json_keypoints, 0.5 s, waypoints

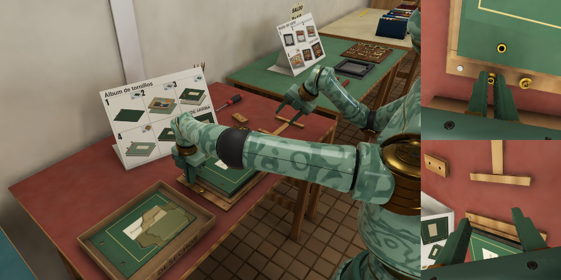R 524 -173 953, 51 8 -85, -84 -16 -52, 54. L 634 243 861, -1 0 -100, -100 2 1, 9. Base. Camera 61 764 1554, 55 -61 -57, -75 -66 -3
{"right": {"points": [462.3, -183.0, 1055.9, 555.1, -167.6, 972.6, 492.6, -179.4, 934.0]}, "left": {"points": [635.1, 243.2, 980.6, 619.7, 243.0, 860.7, 649.0, 242.3, 860.6]}, "base": [0.0, 0.0, 0.000]}

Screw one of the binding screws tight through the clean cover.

{"right": {"points": [462.0, -183.2, 1056.0, 554.8, -167.8, 972.8, 492.4, -179.6, 934.2]}, "left": {"points": [634.0, 216.3, 1027.7, 623.4, 215.6, 907.8, 643.5, 216.8, 907.7]}, "base": [0.0, 0.1, 0.000]}
